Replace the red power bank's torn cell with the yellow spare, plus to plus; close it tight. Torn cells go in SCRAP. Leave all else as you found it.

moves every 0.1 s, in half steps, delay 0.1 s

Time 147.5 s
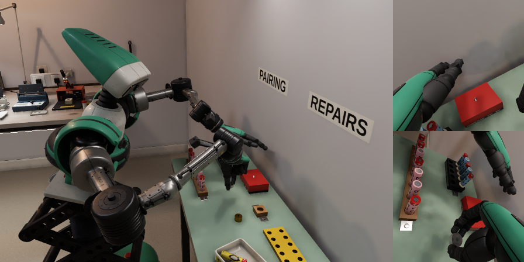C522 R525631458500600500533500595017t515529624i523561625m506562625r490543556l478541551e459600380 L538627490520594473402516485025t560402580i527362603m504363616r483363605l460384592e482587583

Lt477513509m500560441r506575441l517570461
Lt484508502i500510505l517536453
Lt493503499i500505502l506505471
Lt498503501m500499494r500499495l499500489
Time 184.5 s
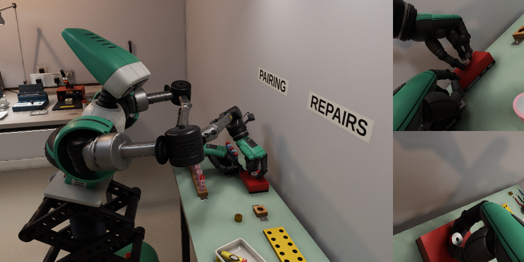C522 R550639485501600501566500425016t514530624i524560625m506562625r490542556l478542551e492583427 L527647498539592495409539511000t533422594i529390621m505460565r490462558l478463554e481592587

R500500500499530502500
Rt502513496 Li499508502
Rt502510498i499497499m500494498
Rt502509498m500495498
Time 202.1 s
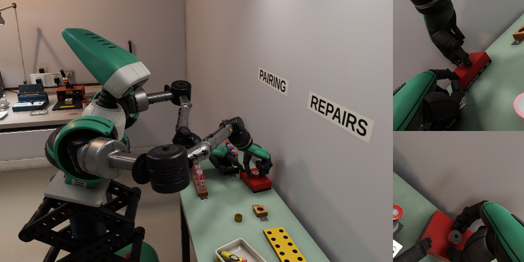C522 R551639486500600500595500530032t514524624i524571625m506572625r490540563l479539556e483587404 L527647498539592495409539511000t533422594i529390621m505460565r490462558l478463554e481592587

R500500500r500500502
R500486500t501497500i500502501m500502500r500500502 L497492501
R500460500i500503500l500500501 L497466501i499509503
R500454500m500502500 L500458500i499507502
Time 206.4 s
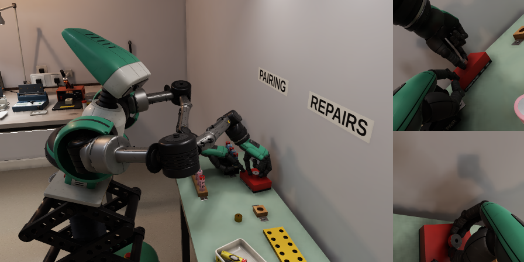C522 R552639487500600500597500475022t513525624i524560625m506563625r491540561l479539555e489584416 L527648498539592495409539511000t533422594i529390621m505460565r490462558l478463554e481592587

Rt502494500r500500503l501499502
Rt502497500r500501503l501499502 Li499511504
Rt501502500r500500502l500500502
R500492500r499500502l500500503 L497500501
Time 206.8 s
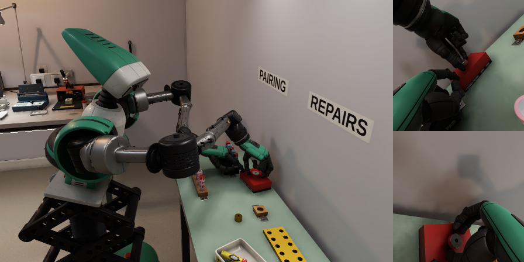C522 R552639487500600500597500475035t514520624i524570625m506570625r491540564l479539557e489584416 L527648498539592495409539511000t533422594i529390621m505460565r490462558l478463554e481592587

R500476500t501503501l500500502 L497486501
R498460490502494496500r500500502 L497466501501502503500
R490452472502486490500r500500501 L498442506501502498500i499507502e490468513
R482452454502478486500 L502426516499504493500i500495498e480464528
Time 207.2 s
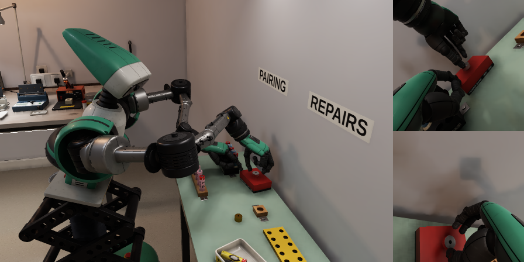C522 R552633485502600501598498478033t515523624i524571625m506570625r490540566l479539559e488583414 L527642498538592495408538512000t533422594i528400625m505460565r490462558l478463554e480591587

R479462446503474482500 L506420528497508486500i501492497e467470549
R478470443504472480500 L507420540497510481500i501491497e456476558
R479474441503472482500 L506418542498512480500i501494498e451482560
R480470440505472483500 L506426537498510480500e453482550
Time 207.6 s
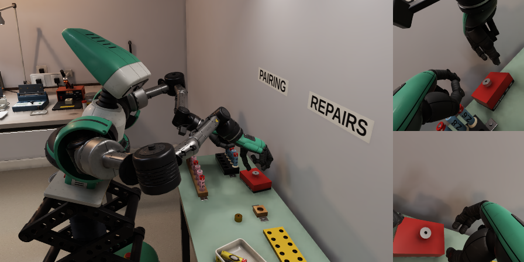C522 R548625473516599505599484497032t515523625i524571625m506570625r490540566l479539559e478583397 L529625505548587490414549516000t533422594i529392622m505460565r490462558l478463554e474584597

R480472440505472483500 L505446530498508484500
R482470440504472480500 L503464519498506490500
R479476441504472480500 L501486507
R483478447504476484500
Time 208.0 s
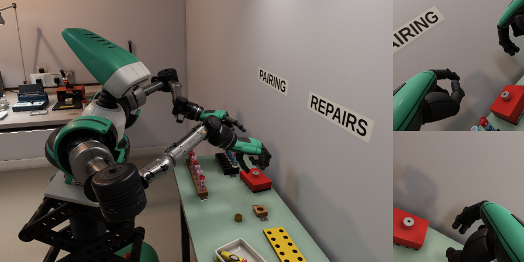C522 R544618461530595512593469517032t515523625i524571625m506570625r490540566l479539559e460587381 L530614510555582486421557520000t533422594i529390621m505460565r490462558l478463554e465581606

R487482458503482488500
R493488475503488493500
R497496492502494496500
hold
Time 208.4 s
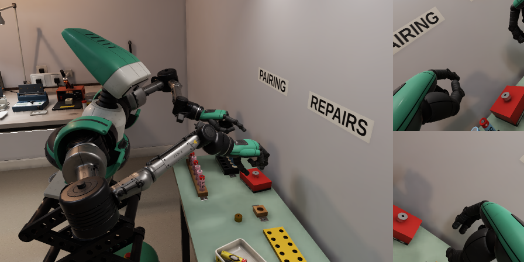C522 R542614453536591518588460527032t515523625i524571625m506570625r490540566l479539559e447591374 L530614510555582486421557520000t533422594i529390621m505460565r490462558l478463554e465582606

R500500500
hold
hold
hold
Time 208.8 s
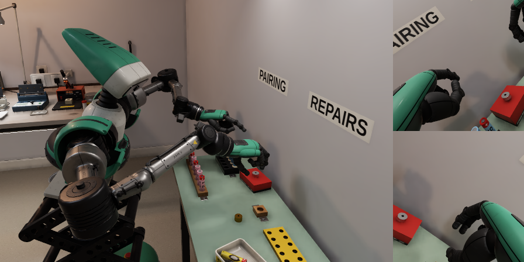C522 R542614453536591518587460528032t515523625i524571625m506570625r490540566l479539559e446591374 L530614510555582486420557520000t533422594i529390621m505460565r490462558l478463554e465582606

hold
hold
hold
hold
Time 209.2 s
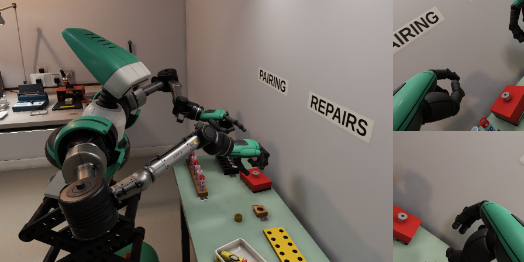C522 R542614453536592518587460527032t515523625i524571625m506570625r490540566l479539559e446591374 L530614510555582486420557520000t533422594i529390621m505460565r490462558l478463554e465582606

hold
hold
hold
hold
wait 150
done
